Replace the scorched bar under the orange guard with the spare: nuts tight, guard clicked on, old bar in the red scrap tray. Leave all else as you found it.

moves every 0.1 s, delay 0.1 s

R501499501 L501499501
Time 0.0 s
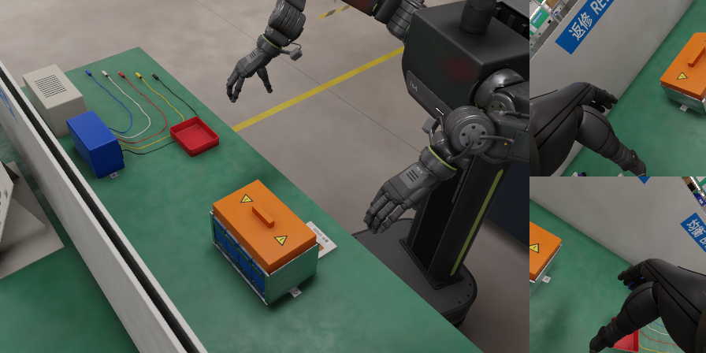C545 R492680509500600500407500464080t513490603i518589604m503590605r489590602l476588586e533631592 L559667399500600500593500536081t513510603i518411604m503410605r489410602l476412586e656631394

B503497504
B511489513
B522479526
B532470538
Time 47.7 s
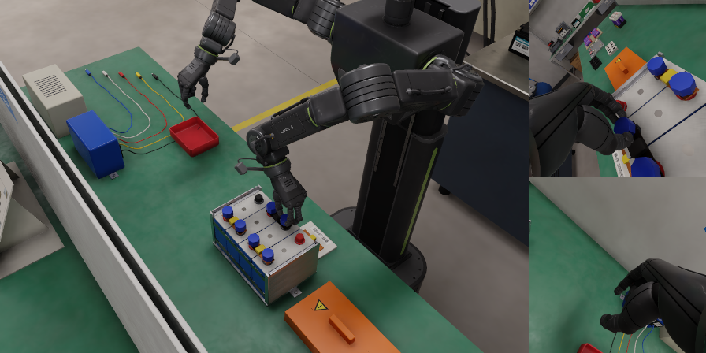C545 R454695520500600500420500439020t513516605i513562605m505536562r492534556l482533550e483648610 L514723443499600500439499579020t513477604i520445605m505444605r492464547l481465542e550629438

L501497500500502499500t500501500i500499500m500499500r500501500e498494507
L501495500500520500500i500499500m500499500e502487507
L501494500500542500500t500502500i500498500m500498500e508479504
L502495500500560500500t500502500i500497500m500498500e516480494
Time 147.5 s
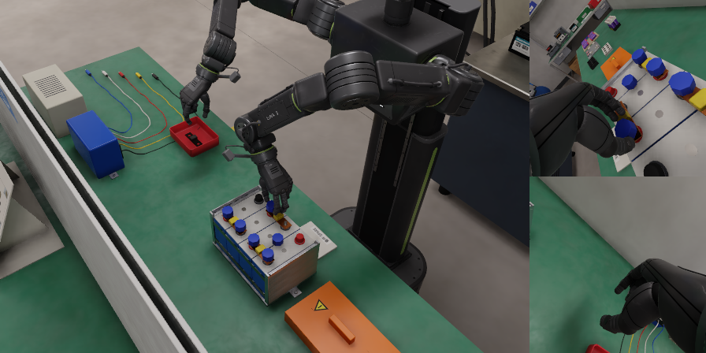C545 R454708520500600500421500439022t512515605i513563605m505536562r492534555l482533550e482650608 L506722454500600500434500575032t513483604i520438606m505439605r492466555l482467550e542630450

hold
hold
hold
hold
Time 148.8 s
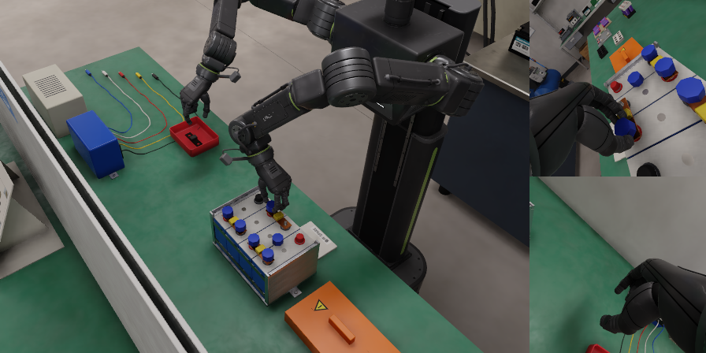C545 R454708520500600500421500439022t512515605i513563605m505536562r492534555l482533550e482650608 L506723454500600500430500572022t513479604i520445606m505445605r492466555l482467549e542630451

L502500500500527499500i499508498m500506498l501500498e506501487
L502500499500549499500t501490498m500505498r500500498l501499498e512503474
L501500499500564500500r500500498l500500498e517499469
L500499500500572501500t501488497r500500498l500500498
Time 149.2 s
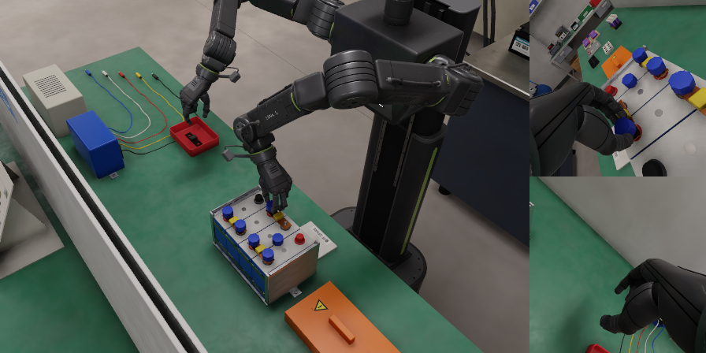C545 R454708520500600500421500439022t512515605i513563605m505536562r492534555l482533550e482650608 L506723454501600500455500590021t513479604i521446606m505446605r492466552l483466547e545630445

L500499501500574501500t501486496r500500498l500500498e524489471
L501499501500576500500t501484495i498508497m500505498r500500498e531496461
L501500502500576500500r500500498l500499498e540511446
L501500501501576500500t501484496r500499498e551523436
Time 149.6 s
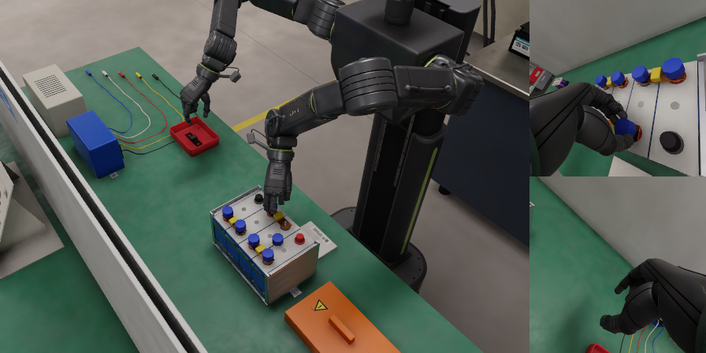C545 R454708520500600500421500439022t512515605i513563605m505536562r492534555l482533550e482650608 L505723454500600500533500594020t513479604i520446606m505446605r492466549l482466545e554628434

L501500501501575500500e560535433
L502499501500575501500l500499499e566540439
L502499500500575502500e563533452
L502500500500571502500i499509498r499499499e550523468
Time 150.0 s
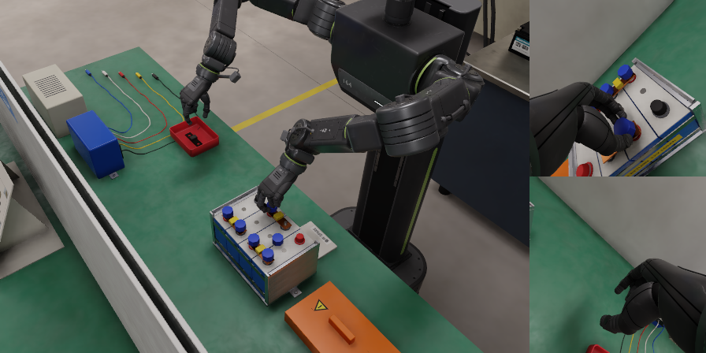C545 R454708519500600500421500439022t512515605i513563605m505536562r492534555l482533550e482651609 L505723454502600501592498540020t512478604i520446605m505445605r492466548l482465543e572638415

L501499500500557502500e532513482
L501499500500541502500
L501500500501530502500
L501500500501525501500t503486496r500499500
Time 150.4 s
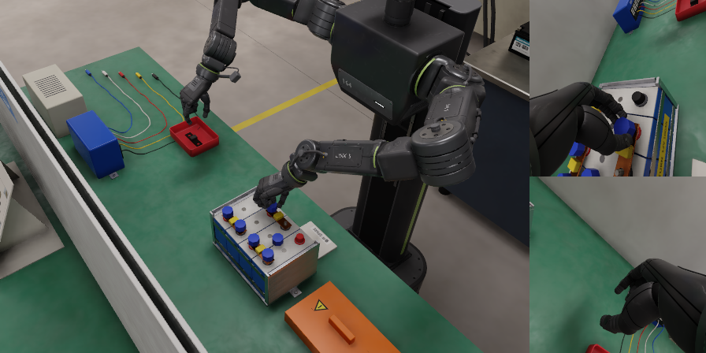C545 R454708520500600500421500439022t512515605i513563605m505536562r492534555l482533550e482650609 L506723454501600500598499480020t512478604i520446606m505445605r491465547l482465543e580640410

L501500501501523500500t502490498i499508498m500505499
L501500501500523500500t502489498e479465522
L500500500499525500500t503487496i499509497m500506498
L499500500499529501500t504485495m499507497e510535486
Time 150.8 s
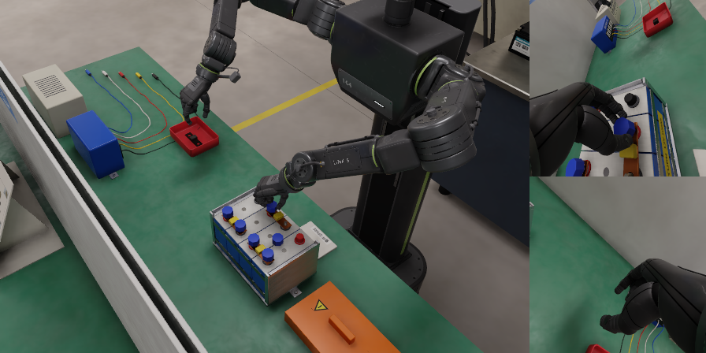C545 R454708520500600500421500439022t512515605i513563605m505536562r492534555l482533550e482651609 L506723454501600500589499455021t511479604i520446606m505445605r491464547l482465543e576632415

L500500500500535501500t503484496
L502500499501539500500t502484496m500504499
L503500499501549499500t501483496m500502500
L502500500501560499500
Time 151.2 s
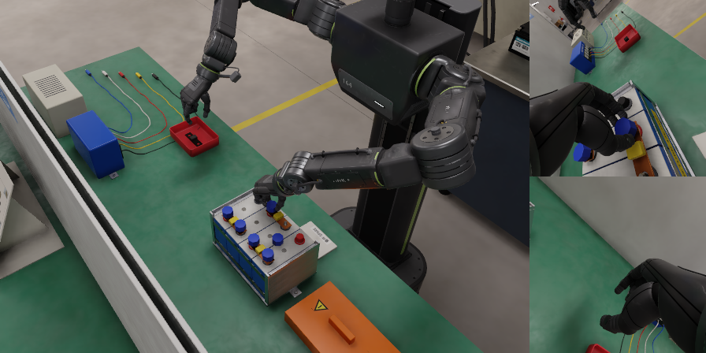C545 R455707519500600500421500439022t512515605i513563605m505536562r492534555l482533550e482651609 L505723454500600498567499426020t515479604i521446605m505447605r491464547l482465543e580649409

L502500501502570499500t499485496m500504499e470539512
L502500501503574499500e455525522
L502500501503574499500e449509529
Re499500498 L502500502502573499500e441484539
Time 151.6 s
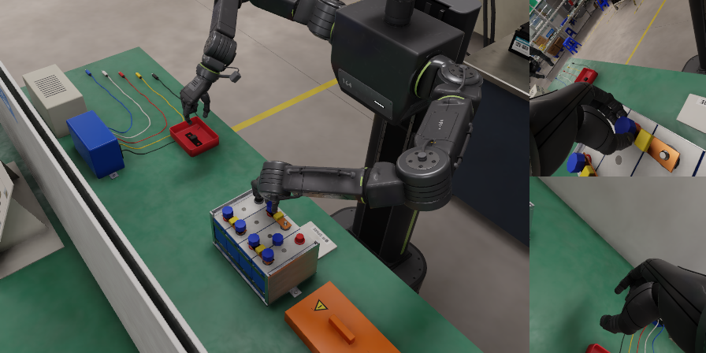C545 R454708520500600500421500439022t512515605i513563605m505536562r492534555l482533550e482651608 L505723454500600498502498400020t514478604i521445606m505446605r491464547l482465543e569658414

L502499501501558499500e447472539
L502499500500537499500
hold
hold
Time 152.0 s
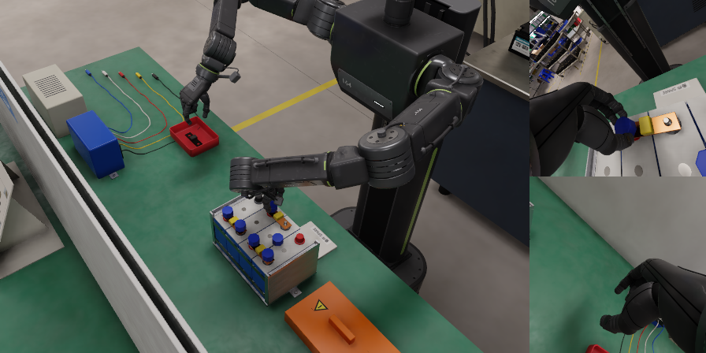C545 R454708520500600500421500439022t512515605i513563605m505536562r492534555l482533550e482651609 L505723454500600500446500416020t514478604i521445605m505446605r491464547l482465543e557651423

hold
L502499500500501500500t498487497i498509498
Lt498490497i498508498m500503498
Lm500502499
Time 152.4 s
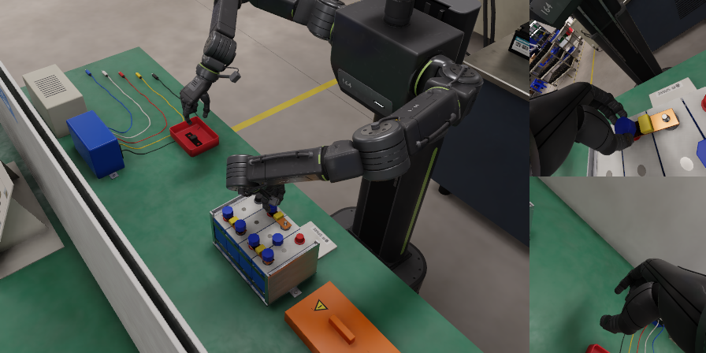C545 R454708520500600500421500439022t512515605i513563605m505536562r492534555l482533550e482651609 L505723454500600500443500418020t513478604i521446606m505446605r491464547l482465543e556651423

Lt500495499i499503499m500501500e498498502
L501499500t501500500i501500500m500500501
L501497500500485500500t501501500i501499500m500499500
L501495500500462500500t500501500i500498500m500499500
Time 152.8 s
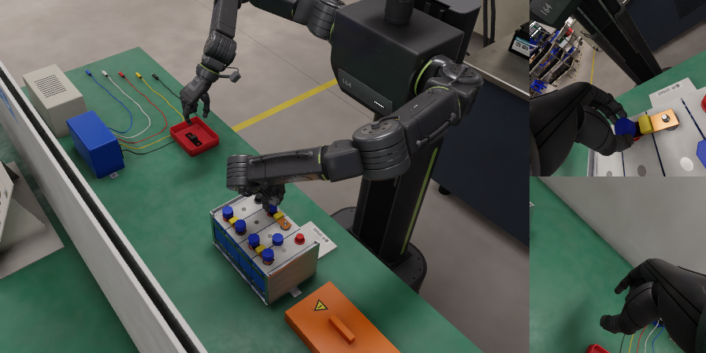C545 R454708520500600500421500439022t512515605i513563605m505536562r492534555l482533550e482651609 L505723454500600500443500418022t514480604i521445606m505445606r491464547l482465543e557650423

L502495499500440500500t500501500i500497500m500498500e545501467
L502495499500428501500t500503500i500496500m500496500e555499464
L502496499501426501500t500504500i500495500m500494500r500501503l500501501e553497469
L501496500501429501500t499502500i499496499l500502504
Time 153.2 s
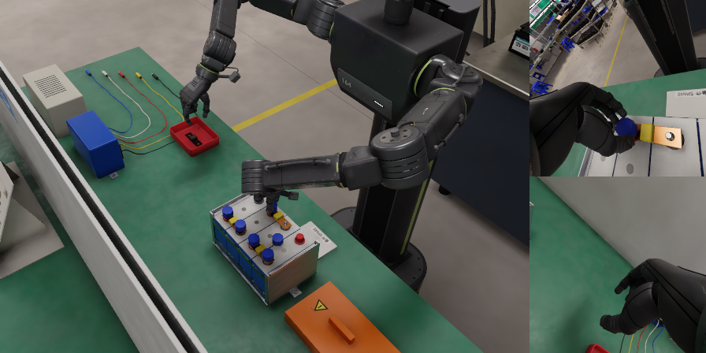C545 R454708520500600500421500439022t512515605i513563605m505536562r492534555l482533550e482651609 L506722454500600498500498400028t513482604i521441606m505442606r491464547l482465543e571649413

L501497501502437501500r500502506l500501503
L501498501502445502500i499499500l501502503e520469497
L501498501502455502500r500500503l501501504e508467504
L501498501501464502500r500500502e498465510
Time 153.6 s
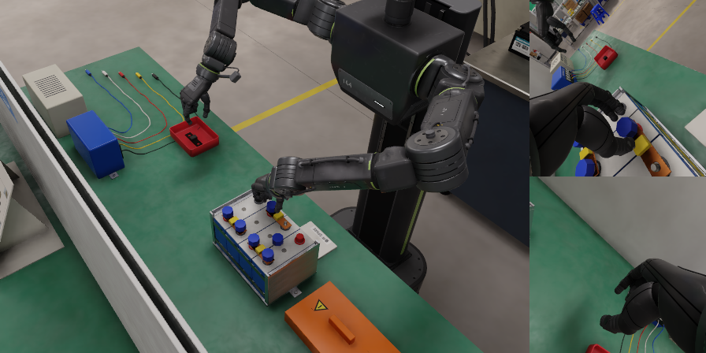C545 R454708520500600500421500439022t512515605i513563605m505536562r492534555l482533550e482651609 L505722454501600499563498423033t513484604i520438605m505438606r492466553l482467547e579640411

L501498502501470501500r500500502e487460519
L501499502501474501500e479454528
L503499502501477500500e485467521
L503499503501479500500e500496502
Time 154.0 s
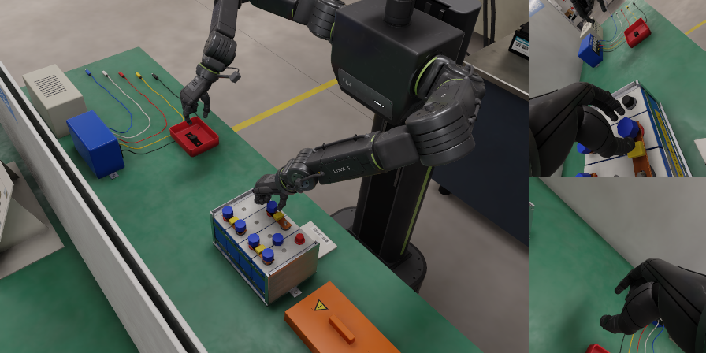C545 R454708520500600500421500439022t512515605i513563605m505536562r492534555l482533550e482651609 L505722454500600499586500448033t513483604i520438606m505438606r492466555l482468550e574627417

L502499502501480500500
L501499499501479501500
L500499498500476501500
L500499499500461500500
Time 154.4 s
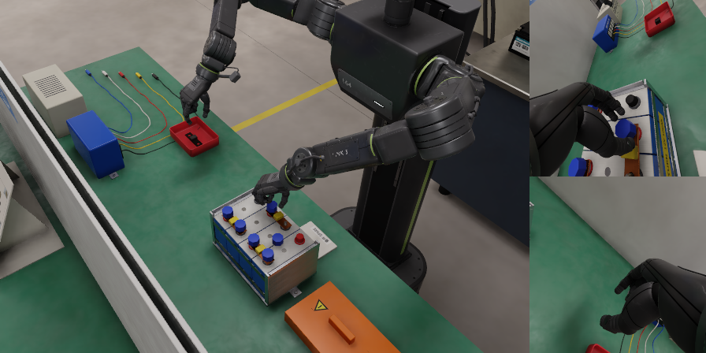C545 R454708520500600500421500439022t512515605i513563605m505536562r492534555l482533550e482651609 L506721454501600500595499468033t513483604i520438606m505438606r492466555l482468550e578634413

L500499500500445500500e495537492
L500498500500431501500
L500497499499424502500e458512518
L500498500499421502500e441485538
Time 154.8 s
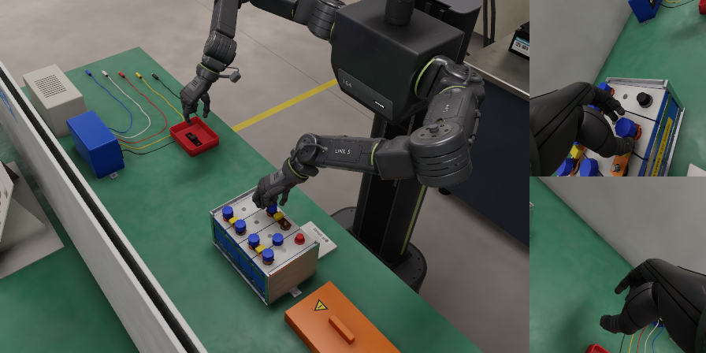C545 R454708520500600500421500439022t512515605i513563605m505536562r492534555l482533550e482651609 L506722454502600501597498525033t513483604i520438606m505438606r492466555l482468550e574644412

L500498501498421501500e432463557
L501498501498421501500e432452573
L502498499497420500500e441456577
L502498498497419500500e452472570
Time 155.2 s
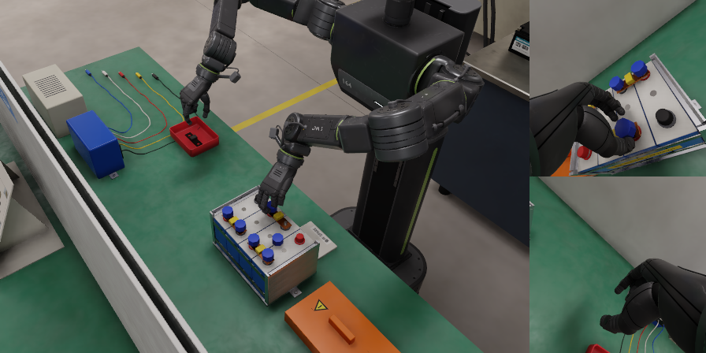C545 R454708520500600500421500439022t512515605i513563605m505536562r492534555l482533550e482651609 L505722454501600502545498589033t513483604i520438606m505438606r492466555l482468550e554632431

L502499498498419500500e462490557
L502501500499419500500e469500549
L501503501499425500500e475503543
L500502502500446500500
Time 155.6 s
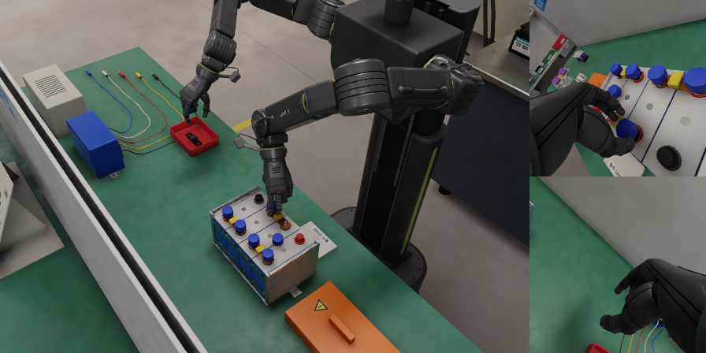C545 R454708520500600500421500439022t512515605i513563605m505536562r492534555l482533550e482651608 L506722453500600500460500592033t513483604i520438606m505438606r492466555l482468550e544630447

hold
L500499502
hold
hold
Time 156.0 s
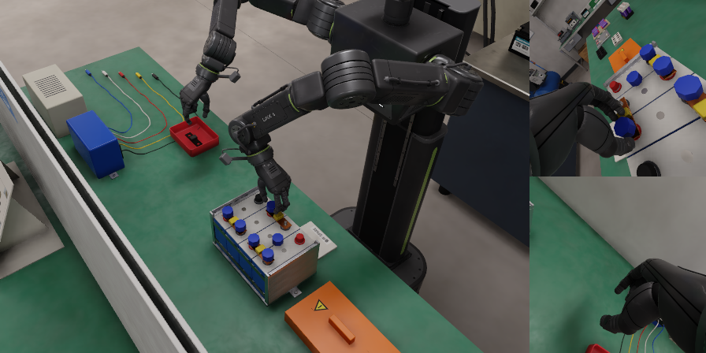C545 R454708520500600500421500439022t512515605i513563605m505536562r492534555l482533550e482651608 L505723454500600500431500572033t513483604i520438606m505438606r492466555l482468550e542630451

hold
Lt500497500i500504500m500504500
Lt500495500i500506500m500506500
Lt500495500i500506500
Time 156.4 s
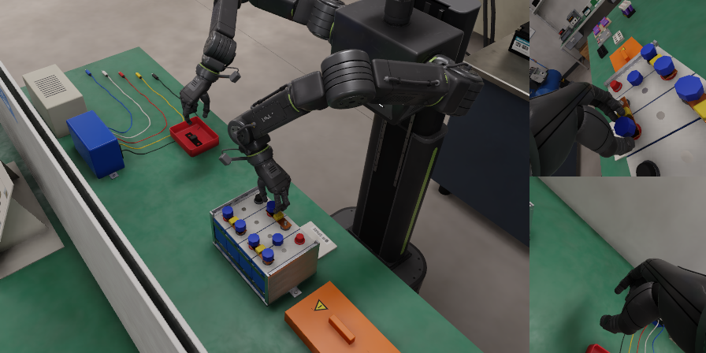C545 R454708520500600500421500439022t512515605i513563605m505536562r492534555l482533550e482651609 L505723454500600500430500572028t513481604i520441606m505441606r492466555l482468550e542630451

Lt500496500i500506500m500506500
Lt500496500i500501499m500500499
Lt500498500
Lt500495499i499505499m500504498
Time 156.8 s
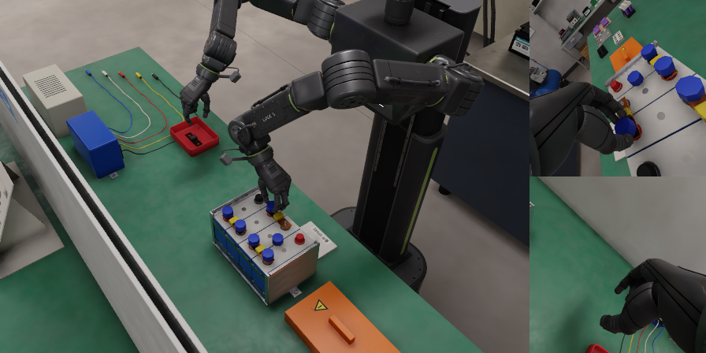C545 R454708520500600500421500439022t512515605i513563605m505536562r492534555l482533550e482651608 L505723454500600500430500572023t513478605i521442605m505442606r492466555l482468550e542630451

Lt501490497i499509498m500509497r500500498l500499498
L502500499500505500500t501486496i498511498m500511497l500500498
L502500499500524500500m500509497r500500497e505499491
L502500499500546500500l501500498e511500478
